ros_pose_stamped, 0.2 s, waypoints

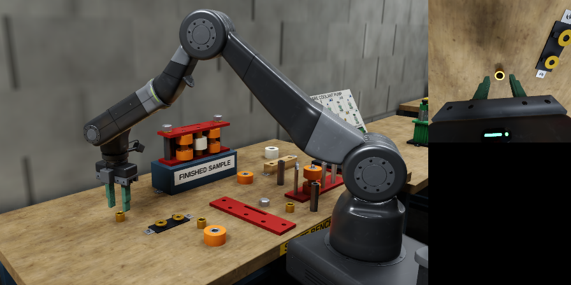R 559 391 48, 0 0 -100, -86 -51 0, 43. Base. Camera -455 660 504, 84 -47 -26, -49 -87 -1
pose: {position: {x: 0.5594, y: 0.3914, z: 0.0483}, orientation: {x: -0.868, y: 0.497, z: -0.001, w: 0.001}}
gripper: {position: 0.0430}
base: {forward: 0.0000, left: 0.0000, turn_left: 0.000}

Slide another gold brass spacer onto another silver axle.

pose: {position: {x: 0.5593, y: 0.3909, z: 0.0397}, orientation: {x: -0.868, y: 0.497, z: -0.001, w: 0.001}}
